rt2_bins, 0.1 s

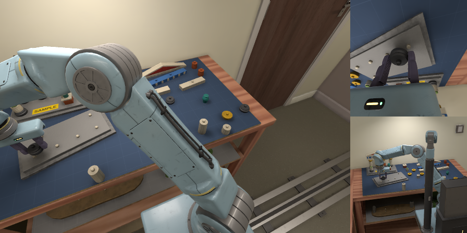R 410 456 73, -1 -1 -100, 0 100 -1, 38. Base. Camera 12 155 505, 61 -25 -75, -39 -92 0

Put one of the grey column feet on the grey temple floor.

0 128 128 127 128 128 128 166 128 128 128
